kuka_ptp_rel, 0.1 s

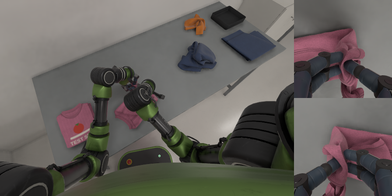R joints -41 -4 130 -53 -99 -126, 421 -83 126, 23 -13 -96, -80 54 -26, 2, tips 0 -10 143, 12 9 144, -12 9 144. L joints -19 5 120 31 -79 150, 498 -6 127, 12 -22 -97, 53 -81 25, 0, tips 0 9 142, 12 -7 143, -12 -8 144. Torso joints 587. Base. Camera 94 -11 772, 44 -8 -90, -18 -98 0

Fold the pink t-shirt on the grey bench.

R: PTP_REL {A1 -1.80, A2 -0.44, A3 -0.52, A4 -1.29, A5 -0.49, A6 1.38}
R: GRIP(0.0)
L: PTP_REL {A1 0.87, A2 -1.64, A3 0.77, A4 0.98, A5 0.85, A6 -1.20}
